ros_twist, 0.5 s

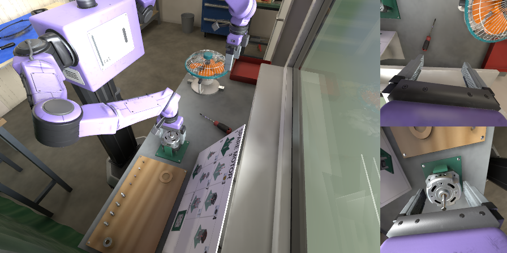R 419 -95 87, 0 -1 -100, -99 -14 0, 92. L 537 236 311, 0 0 -100, 0 100 0, 94. Base. Camera 721 -513 755, -29 58 -76, 89 46 1

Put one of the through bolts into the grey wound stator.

right_twist: {linear: {x: -0.005, y: -0.020, z: 0.132}, angular: {x: 0.00, y: -0.01, z: -0.07}}
right_gripper: {position: 0.092}
left_twist: {linear: {x: 0.000, y: 0.000, z: 0.000}, angular: {x: 0.00, y: 0.00, z: 0.00}}
left_gripper: {position: 0.094}
cmd_vel: {linear: {x: 0.000, y: 0.000}, angular: {z: 0.000}}
